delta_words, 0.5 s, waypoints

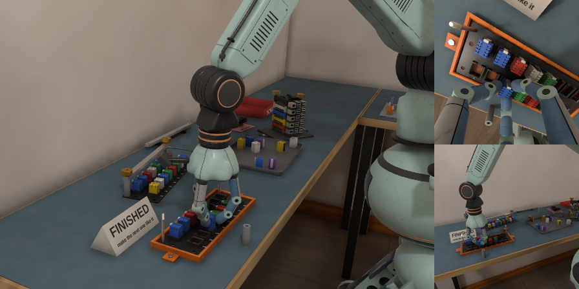R 6 426 776, -1 100 0, 47 0 88, 17, tips 0 -16 146, 15 8 146, -15 8 146. Base. Camera 465, 2 34 94, 100 -5 0

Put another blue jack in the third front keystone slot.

R up 16 tipaway 0 open 6t500497500i502501500m497501500
